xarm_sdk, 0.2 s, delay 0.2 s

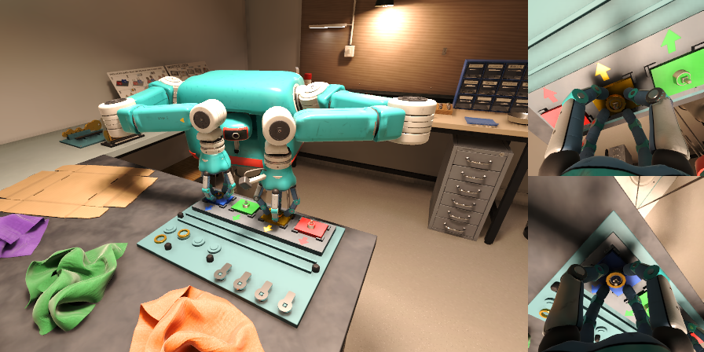R 374 81 847, -1 1 -100, 14 99 1, 33, tips 0 -23 123, 23 0 123, 0 23 123, -23 0 123. L 403 259 845, 1 -1 -100, 20 -98 1, 33, tips 0 23 123, 23 0 123, 0 -23 123, -23 0 123. Base. Camera 919 432 1221, -83 -33 -46, -36 93 -3
right.set_servo_cartesian([373.7, 80.8, 846.6, 179.7, -0.6, 172.2])
right.set_gripper_position(222)
right.move_thumb(0.0, -23.0, 123.4)
right.move_index(22.7, 0.0, 123.3)
right.move_middle(0.0, 23.3, 122.9)
right.move_ring(-22.9, 0.0, 122.9)
left.set_servo_cartesian([403.4, 258.6, 845.4, 179.2, -0.3, 11.8])
left.set_gripper_position(221)
left.move_thumb(0.0, 23.4, 122.8)
left.move_index(22.9, 0.0, 123.1)
left.move_middle(0.0, -22.7, 123.1)
left.move_ring(-23.3, 0.0, 122.9)
base.move(0.0, 0.0, 0.0)

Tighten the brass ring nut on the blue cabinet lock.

right.set_servo_cartesian([374.2, 81.4, 846.4, 179.6, -0.4, 223.5])
right.move_index(23.0, 0.0, 123.4)
right.move_middle(0.0, 22.7, 122.9)
right.move_ring(-22.7, 0.0, 122.9)
left.set_servo_cartesian([403.1, 258.4, 845.2, 179.3, 0.7, 63.4])
left.set_gripper_position(222)
left.move_thumb(0.0, 23.5, 122.8)
left.move_index(23.0, 0.0, 123.1)
left.move_middle(0.0, -22.9, 123.1)
left.move_ring(-22.9, 0.0, 122.9)
